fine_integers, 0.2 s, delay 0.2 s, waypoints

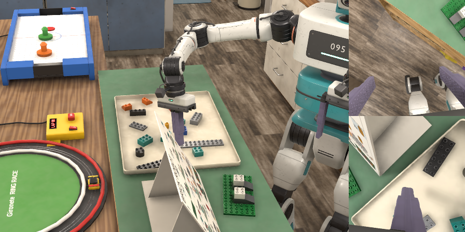R 504 -348 89, 10 21 -97, -6 -97 -22, 0. L 414 151 253, 0 0 -100, 0 -100 0, 128. Base. Camera 1664 483 1042, -69 -51 -51, -60 80 2
50421,-34814,8946,-29185,1081,-1433,0,41378,15131,25283,31407,24,9,12800,0,0,0

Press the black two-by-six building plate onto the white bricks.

55899,-39239,8500,-28112,3957,-1361,135,41386,15165,25279,31416,24,7,12800,-2,-1,5
